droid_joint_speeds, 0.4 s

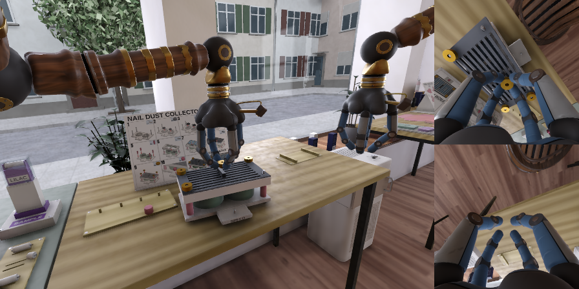R joints 102 94 -128 138 62 -62 23, 314 -477 147, 0 0 -100, 94 33 0, 30, tips 0 -25 178, 25 0 179, 0 25 178, -25 0 179. L joints 23 60 -96 115 60 -97 90, 477 -59 149, -1 1 -100, -100 3 1, 22, tips 0 22 178, 21 0 178, 0 -20 178, -21 0 178. Torso joints 476. Base. Camera 8 219 378, 83 -47 -31, -51 -86 -6

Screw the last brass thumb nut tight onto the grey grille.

[0.00, 0.00, 0.00, 0.00, 0.00, 0.00, 0.00, 0.84, 0.000, 0.000, 0.000, 0.000, 0.000, 0.000, 0.000, 0.000, 0.000, 0.000, 0.000, 0.000, -0.48, -0.13, 0.23, -0.18, -0.06, -0.13, 1.40, 0.96, 0.000, -0.004, -0.001, 0.000, 0.000, 0.000, 0.000, 0.000, 0.000, 0.000, 0.000, 0.000, 0.000, 0.000, 0.000, 0.000]
